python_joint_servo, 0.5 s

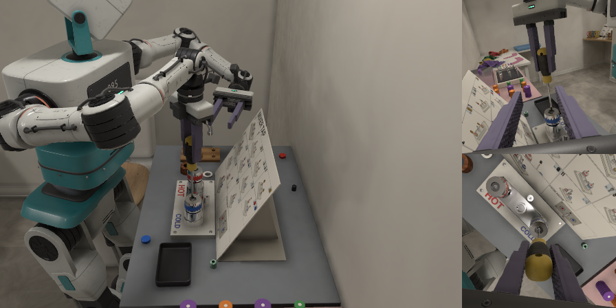R joints 108 15 -89 102 108 -92 31, 370 -4 258, 0 0 -100, 83 -55 0, 32. L joints 75 80 -92 105 -8 63 76, 389 182 267, 0 -99 -13, -100 0 0, 52. Torso joints 380. Base. Camera 723 -858 840, -23 81 -53, 96 29 3
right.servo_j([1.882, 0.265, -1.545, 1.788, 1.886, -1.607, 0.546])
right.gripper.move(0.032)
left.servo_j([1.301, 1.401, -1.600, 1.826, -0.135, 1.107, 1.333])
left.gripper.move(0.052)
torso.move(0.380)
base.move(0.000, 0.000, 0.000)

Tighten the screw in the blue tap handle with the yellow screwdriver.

right.servo_j([1.786, 0.258, -1.448, 1.797, 1.819, -1.693, -0.592])
right.gripper.move(0.000)
left.servo_j([1.298, 1.399, -1.602, 1.823, -0.134, 1.107, 1.327])
torso.move(0.382)
